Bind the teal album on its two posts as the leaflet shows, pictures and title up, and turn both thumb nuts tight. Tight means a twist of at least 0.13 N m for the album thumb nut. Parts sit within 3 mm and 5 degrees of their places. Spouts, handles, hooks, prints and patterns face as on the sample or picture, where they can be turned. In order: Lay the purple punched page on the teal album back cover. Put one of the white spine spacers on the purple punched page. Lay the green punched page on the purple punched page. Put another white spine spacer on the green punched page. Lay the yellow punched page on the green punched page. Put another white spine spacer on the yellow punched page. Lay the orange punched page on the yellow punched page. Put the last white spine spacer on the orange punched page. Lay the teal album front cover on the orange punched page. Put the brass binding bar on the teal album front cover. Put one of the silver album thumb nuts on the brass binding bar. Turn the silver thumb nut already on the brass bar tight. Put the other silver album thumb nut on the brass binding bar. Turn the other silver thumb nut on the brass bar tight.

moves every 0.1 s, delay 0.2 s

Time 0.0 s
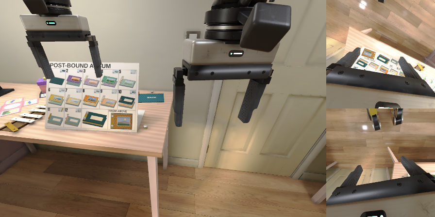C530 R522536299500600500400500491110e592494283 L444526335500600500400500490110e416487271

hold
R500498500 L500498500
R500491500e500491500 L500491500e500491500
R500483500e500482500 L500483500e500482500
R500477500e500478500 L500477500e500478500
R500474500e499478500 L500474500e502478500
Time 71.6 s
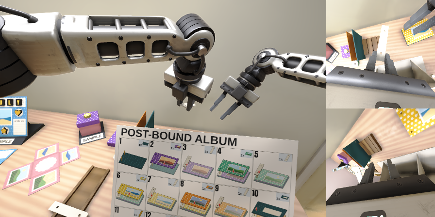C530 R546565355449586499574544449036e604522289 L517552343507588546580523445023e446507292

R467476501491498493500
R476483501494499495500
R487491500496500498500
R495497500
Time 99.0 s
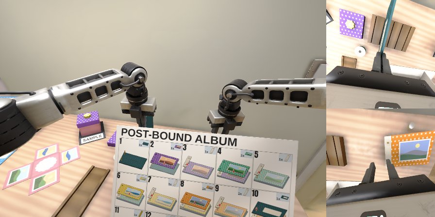C530 R555593354499599516599499513032e601522292 L481581355504599514599498484002e428536296

R474461482512487500500 L502475491490488489500
R474460481512487500500 L502473492490488490500
R474460481512487500500 L503472492490489490500
R474462481512487500500 L504472491489489489500
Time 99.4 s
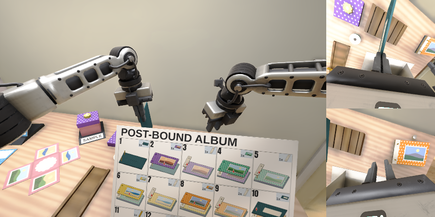C530 R543575346494594534595494532022e605514285 L482570351518598502598482503002e427533296

R473464481512487500500e500485491 L503472491489489489500
R473465482513487500500e499484491 L503471491489490489500
R473466481513487500500e498486493 L503471491488491489500
R473467481512487500500e498487494 L502471491488491489500
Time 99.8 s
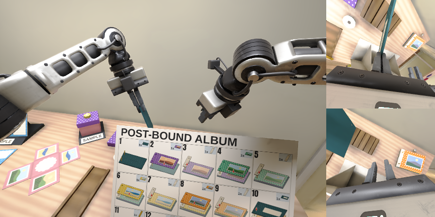C530 R532558338486586550587486548022e606508281 L483557347534593491592468524002e426530295

R473468481512486500500e496487494 L502470491488491489500
R473467481512486500500e496487494 L501468491488492489500
R473467480513487500500e495486495 L502468491487493488500
R474467480513487500500e494486495 L501472491487493488500
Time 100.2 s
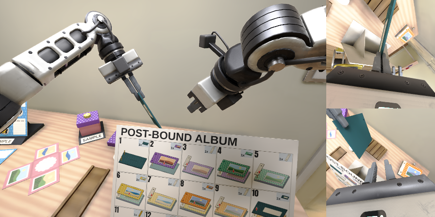C530 R520543329475575561576476561022e604501278 L484544343551584481581460543002e426528295

R474468481512487501500 L499478492487494488500
R478473484510490501500 L499483491486495488500
R485481489507493500500 L499486491486496489500
R491490493504495500500 L498489493489497490500
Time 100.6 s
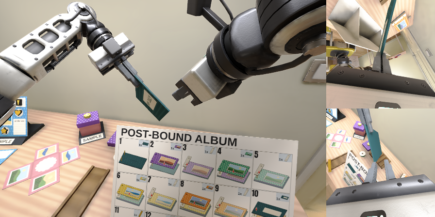C530 R509529321462562568563463568022e602496276 L485532339567568472568456559002e424528295

R496496497 L498492495492497493500
L499496497495498496500
hold
hold
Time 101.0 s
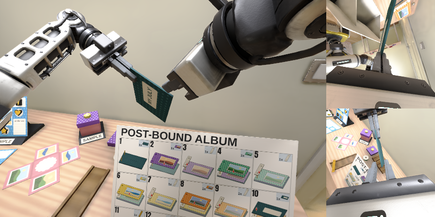C530 R504524317457557570558458570022e600494276 L484527336578553466559458570002e421532294

hold
R496506508
R491512515
R488516519499500500500 L500500500
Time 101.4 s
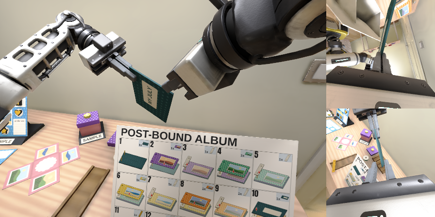C530 R504524317457557570558458570022e600494276 L484527336579551465558459571002e420532294

R488516520
R490514517e488501510
R492511513
R495506506
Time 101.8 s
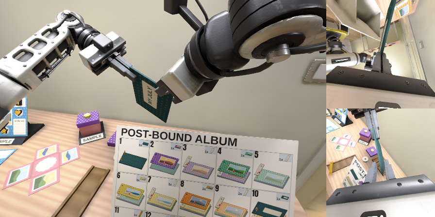C530 R500530325457558569558459571022e595495282 L484527335579551465558459570002e420532294

R499502502
hold
R500500500500500500478
hold
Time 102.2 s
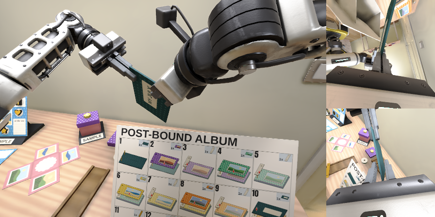C530 R497533328457558569558459570022e593495284 L484527335579551465558459570002e420532294

hold
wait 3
L500500500500501500522
hold
hold
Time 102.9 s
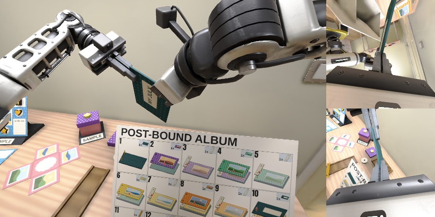C530 R497533328457558569558459571003e593495284 L484527335579551465558459571002e420532294

hold
R506503498 L495497502
R516508496499501501500 L485490507
R525514503496502505500 L475493503504500500500
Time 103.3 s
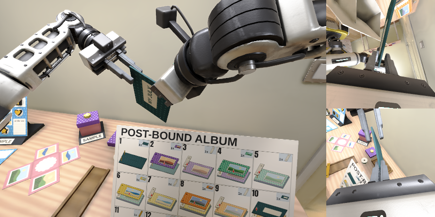C530 R497533328457558569558459571003e593495284 L484527335579551465558459570024e421532294

R529519517492502511500 L466506491511502500500
R529523528490503514500 L460517482515504500500
R529523532489504514500 L460522477517504501500
R530523532489504514500e522528489 L462524475518504501500
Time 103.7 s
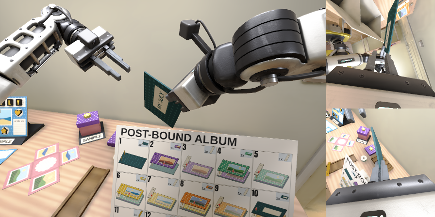C530 R507538331453558566562469572003e603504281 L474525335578553468559454566024e415531292

R530522532489504515500e518524489 L462524474518505501500
R530522532489504515500e515523491 L462523475518505501506
R530522532489504515500e510520494 L463523475518505501500
R530522531489504515500e507521497 L463524475518505501500
